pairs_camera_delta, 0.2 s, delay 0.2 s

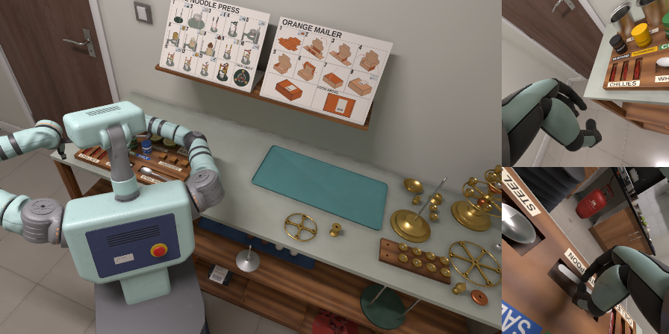R -553 -22 1409, -23 64 73, -41 62 -67, 0, tips 15 29 91, 16 45 92, 5 37 54. L -701 -46 1219, -9 71 70, 49 65 -58, 10, tips 15 -23 91, 15 -55 92, 5 -37 62. Base. Camera 1056, 9 -71 -70

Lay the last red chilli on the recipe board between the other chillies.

R: position x=-2 y=+9 z=+9 rotation rx=+0.0 ry=+0.0 rz=-0.1 thumb thumb_x=+0 thumb_y=+5 thumb_z=-2 index index_x=+1 index_y=-5 index_z=-3 middle middle_x=+0 middle_y=+0 middle_z=+0 | L: position x=-1 y=+0 z=+1 grip=+1 thumb thumb_x=+0 thumb_y=+1 thumb_z=+0 index index_x=+0 index_y=+0 index_z=+0 middle middle_x=+0 middle_y=+0 middle_z=+0 | base forward=+0 left=+0 turn_left=+0.0
